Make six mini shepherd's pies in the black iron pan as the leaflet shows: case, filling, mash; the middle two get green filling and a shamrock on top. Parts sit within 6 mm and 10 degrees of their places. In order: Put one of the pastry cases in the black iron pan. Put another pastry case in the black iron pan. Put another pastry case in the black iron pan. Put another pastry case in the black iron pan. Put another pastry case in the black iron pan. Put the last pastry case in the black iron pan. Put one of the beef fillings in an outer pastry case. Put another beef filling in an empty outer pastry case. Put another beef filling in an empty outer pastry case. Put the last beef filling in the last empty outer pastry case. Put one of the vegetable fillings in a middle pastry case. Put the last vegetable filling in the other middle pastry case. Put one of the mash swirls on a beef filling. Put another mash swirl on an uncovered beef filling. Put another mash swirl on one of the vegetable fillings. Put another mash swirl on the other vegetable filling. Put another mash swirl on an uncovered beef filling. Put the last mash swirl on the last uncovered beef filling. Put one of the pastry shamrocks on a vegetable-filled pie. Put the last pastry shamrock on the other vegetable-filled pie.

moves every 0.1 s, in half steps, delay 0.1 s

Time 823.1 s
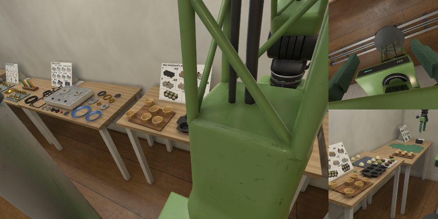C535 R562600349500600500582500443104e519447290

hold
B500501500
B500504499
B500509497
B500514496
B500518494
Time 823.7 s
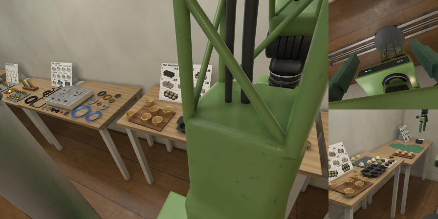C535 R560600350500600500581500442104e516447291

B500522493
B500527492
B499531491
B499535489
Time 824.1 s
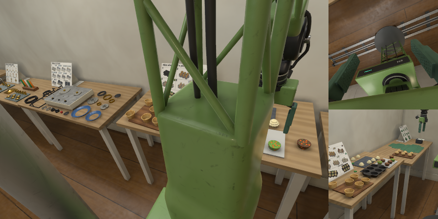C535 R553600354500600500580500440104e507447296

B499539488
B498543487
B498547486
B498550485
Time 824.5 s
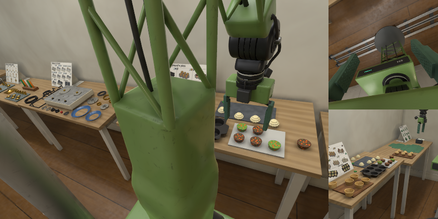C535 R541600360500600500578500437104e492447304

B496553484
B495556483
B495560482
B494562481
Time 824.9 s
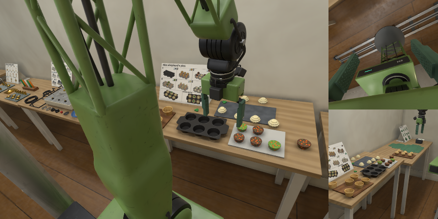C535 R524600368500600500575500434104e472447315

B492565481
B491567480
B490569479
B488570479
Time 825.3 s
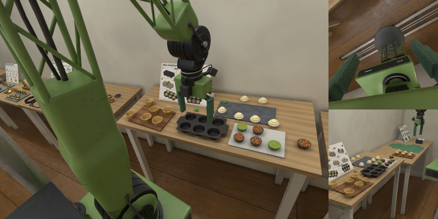C535 R503600377500600500571500429104e448447328

B487571479
B486572478
B484573478
B483573478
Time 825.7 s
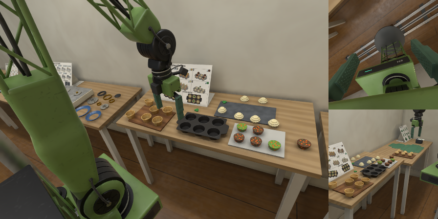C535 R480600388500600500566500425104e421447341

B482573478
B481573478
B480572478
B478571478
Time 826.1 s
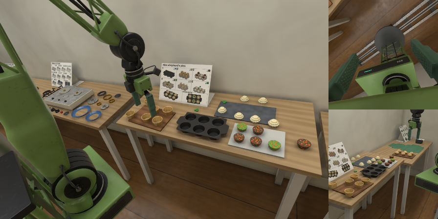C535 R456600398500600500561500421104e394447356

B477570478
B477568479
B477566479
B476564480
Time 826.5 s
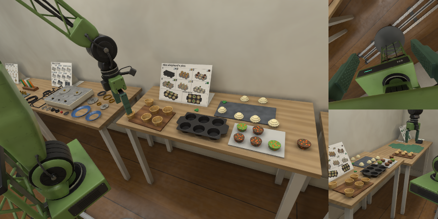C535 R432600408500600500556500417104e367447369

B475561480
B476559481
B477556482
B476553483
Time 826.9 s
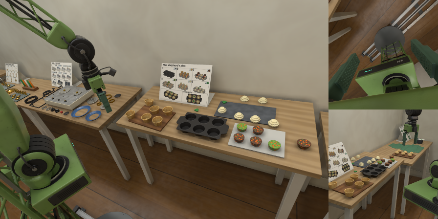C535 R410600416500600500551500414104e344447381

B477550483
B478547484
B479543486
B480540487
